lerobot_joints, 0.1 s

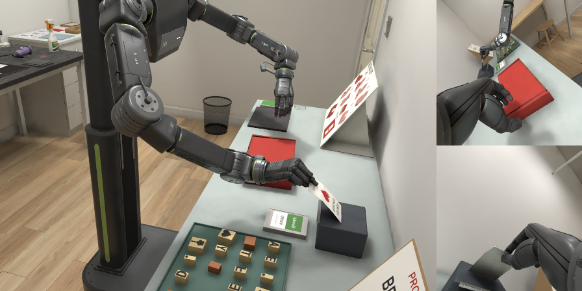R joints 33 48 -72 78 -70 -57 148, 619 -318 945, 88 -2 -47, 46 -24 86, 0, tips 12 33 104, 14 41 105, 5 37 55, -8 34 50, -18 33 45. L joints 54 49 -71 100 -91 54 139, 472 132 951, -1 0 -100, -17 99 0, 35, tips 12 -15 105, 18 -64 105, 3 -63 105, -10 -64 102, -23 -65 92. Torso joints 834. Base. Camera 584 -1164 1430, -22 87 -44, 96 26 5
{"right_j1.pos": 33.3, "right_j2.pos": 47.5, "right_j3.pos": -71.5, "right_j4.pos": 78.1, "right_j5.pos": -69.6, "right_j6.pos": -56.7, "right_j7.pos": 147.7, "right_grip.pos": 0, "right_thumb_x.pos": 12.4, "right_thumb_y.pos": 33.2, "right_thumb_z.pos": 104.3, "right_index_x.pos": 14.3, "right_index_y.pos": 41.4, "right_index_z.pos": 104.9, "right_middle_x.pos": 5.3, "right_middle_y.pos": 36.6, "right_middle_z.pos": 55.2, "right_ring_x.pos": -8.0, "right_ring_y.pos": 33.5, "right_ring_z.pos": 49.5, "right_little_x.pos": -17.8, "right_little_y.pos": 33.2, "right_little_z.pos": 44.6, "left_j1.pos": 53.6, "left_j2.pos": 49.5, "left_j3.pos": -71.5, "left_j4.pos": 99.9, "left_j5.pos": -90.8, "left_j6.pos": 54.2, "left_j7.pos": 138.9, "left_grip.pos": 44, "left_thumb_x.pos": 12.3, "left_thumb_y.pos": -15.4, "left_thumb_z.pos": 104.9, "left_index_x.pos": 17.8, "left_index_y.pos": -63.6, "left_index_z.pos": 105.1, "left_middle_x.pos": 3.2, "left_middle_y.pos": -63.3, "left_middle_z.pos": 105.3, "left_ring_x.pos": -10.4, "left_ring_y.pos": -64.5, "left_ring_z.pos": 101.8, "left_little_x.pos": -23.1, "left_little_y.pos": -65.2, "left_little_z.pos": 91.7, "t1.pos": 834.0, "forward.pos": 0.0, "left.pos": 0.0, "turn_left.pos": 0.0}

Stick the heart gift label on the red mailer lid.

{"right_j1.pos": 32.4, "right_j2.pos": 52.4, "right_j3.pos": -70.1, "right_j4.pos": 91.1, "right_j5.pos": -64.0, "right_j6.pos": -59.2, "right_j7.pos": 138.6, "right_grip.pos": 0, "right_thumb_x.pos": 13.5, "right_thumb_y.pos": 43.3, "right_thumb_z.pos": 101.0, "right_index_x.pos": 15.2, "right_index_y.pos": 36.6, "right_index_z.pos": 102.9, "right_middle_x.pos": 5.2, "right_middle_y.pos": 37.1, "right_middle_z.pos": 53.6, "right_ring_x.pos": -8.0, "right_ring_y.pos": 34.1, "right_ring_z.pos": 48.5, "right_little_x.pos": -17.6, "right_little_y.pos": 33.2, "right_little_z.pos": 43.9, "left_j1.pos": 53.7, "left_j2.pos": 49.6, "left_j3.pos": -71.4, "left_j4.pos": 100.0, "left_j5.pos": -90.9, "left_j6.pos": 54.2, "left_j7.pos": 139.0, "left_grip.pos": 44, "left_thumb_x.pos": 12.2, "left_thumb_y.pos": -15.6, "left_thumb_z.pos": 104.9, "left_index_x.pos": 17.8, "left_index_y.pos": -63.7, "left_index_z.pos": 105.1, "left_middle_x.pos": 3.2, "left_middle_y.pos": -63.2, "left_middle_z.pos": 104.9, "left_ring_x.pos": -10.4, "left_ring_y.pos": -64.6, "left_ring_z.pos": 101.8, "left_little_x.pos": -23.1, "left_little_y.pos": -65.4, "left_little_z.pos": 91.7, "t1.pos": 833.6, "forward.pos": -0.1, "left.pos": 0.0, "turn_left.pos": 0.0}
